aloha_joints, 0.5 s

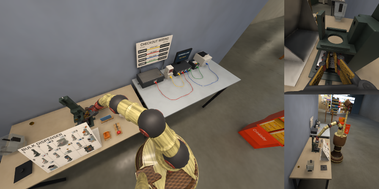R joints -35 45 54 40 85 52 40, 533 627 815, -18 84 -51, 95 28 13, 12. Torso joints 234. Base. Camera 49 177 1715, 55 -17 -82, -29 -96 1
[-0.619, 0.782, 0.947, 0.701, 1.477, 0.915, 0.700, 0.09, 0.234, 0.000, 0.000, 0.000]

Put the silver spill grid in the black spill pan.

[-0.619, 0.809, 0.946, 0.687, 1.488, 0.913, 0.684, 0.00, 0.234, 0.000, 0.000, 0.000]
